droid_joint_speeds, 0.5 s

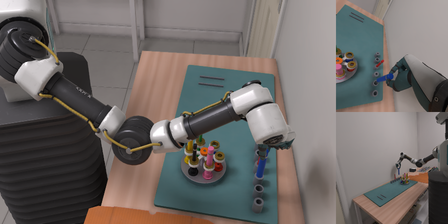R joints 51 31 71 52 -96 -42, 591 -401 209, 0 0 -100, 76 65 0, 6, tips 15 30 124, 16 59 126, 7 44 64, -10 41 57, -21 40 52. Torso joints 364. Base. Camera 191 -969 970, 16 70 -69, 97 -23 0

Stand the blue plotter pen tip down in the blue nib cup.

[-0.37, -0.11, 0.98, 0.03, -0.25, 0.64, 1.00, 0.000, 0.000, 0.000, 0.000, 0.000, 0.000, 0.000, 0.002, -0.001, -0.001, 0.005, -0.002, -0.001, 0.002, -0.002, 0.000, 0.000, 0.000, 0.000]
